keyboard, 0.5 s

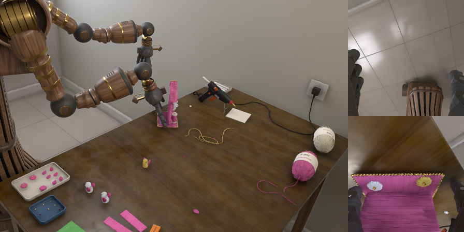R 19 794 1274, 40 91 6, -16 1 99, 126, tips 0 -77 145, 23 98 134, 0 74 147, -23 101 131. L -92 800 1771, 0 100 0, 40 0 -92, 126, tips 0 76 145, 23 -74 147, 0 -74 147, -23 -74 147. Camera 814, 5 53 85, 100 -9 0

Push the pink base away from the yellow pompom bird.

R> w4 e1 x9 thumb 0 1 0
